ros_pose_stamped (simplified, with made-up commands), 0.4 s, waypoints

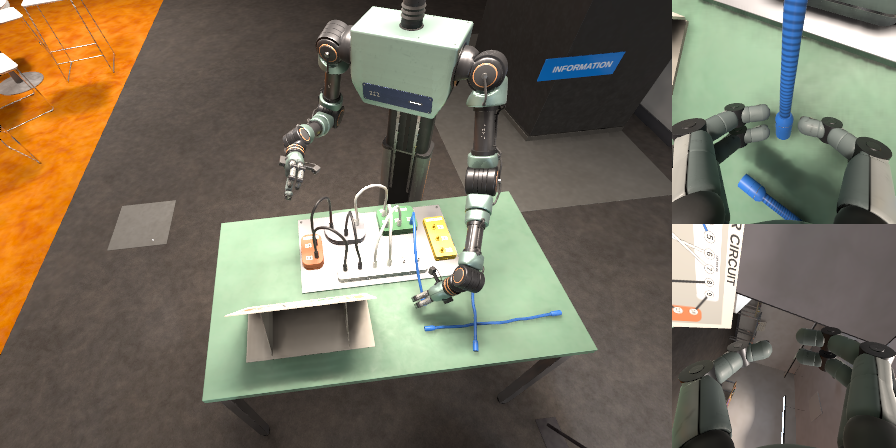R 533 -161 421, 90 44 -1, -17 36 92, 23, tips 0 -20 129, 12 19 131, -12 20 131. L 484 274 14, 5 -46 -89, -78 54 -32, 27, tips 0 22 129, 12 -21 131, -12 -22 131. Base. Camera 1117 302 1188, -54 -30 -78, -44 90 -4
right_pose: {position: {x: 0.5330, y: -0.1612, z: 0.4211}, orientation: {x: 0.245, y: 0.667, z: 0.509, w: 0.485}}
right_gripper: {position: 0.0229}
right_thumb: {thumb_x: 0.0000, thumb_y: -0.0204, thumb_z: 0.1294}
right_index: {index_x: 0.0115, index_y: 0.0195, index_z: 0.1310}
right_middle: {middle_x: -0.0115, middle_y: 0.0197, middle_z: 0.1309}
left_pose: {position: {x: 0.4839, y: 0.2743, z: 0.0141}, orientation: {x: 0.427, y: -0.873, z: 0.222, w: 0.083}}
left_gripper: {position: 0.0266}
left_thumb: {thumb_x: 0.0000, thumb_y: 0.0223, thumb_z: 0.1292}
left_index: {index_x: 0.0115, index_y: -0.0212, index_z: 0.1308}
left_middle: {middle_x: -0.0115, middle_y: -0.0216, middle_z: 0.1306}
base: {forward: 0.0000, left: 0.0000, turn_left: 0.000}

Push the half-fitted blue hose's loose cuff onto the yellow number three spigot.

right_pose: {position: {x: 0.5330, y: -0.1613, z: 0.4210}, orientation: {x: 0.245, y: 0.667, z: 0.510, w: 0.486}}
right_thumb: {thumb_x: 0.0000, thumb_y: -0.0203, thumb_z: 0.1294}
right_index: {index_x: 0.0115, index_y: 0.0194, index_z: 0.1310}
right_middle: {middle_x: -0.0115, middle_y: 0.0198, middle_z: 0.1308}
left_pose: {position: {x: 0.4835, y: 0.2749, z: 0.0114}, orientation: {x: 0.427, y: -0.873, z: 0.221, w: 0.082}}
left_gripper: {position: 0.0270}
left_thumb: {thumb_x: 0.0000, thumb_y: 0.0224, thumb_z: 0.1291}
left_index: {index_x: 0.0115, index_y: -0.0219, index_z: 0.1300}
left_middle: {middle_x: -0.0115, middle_y: -0.0216, middle_z: 0.1305}
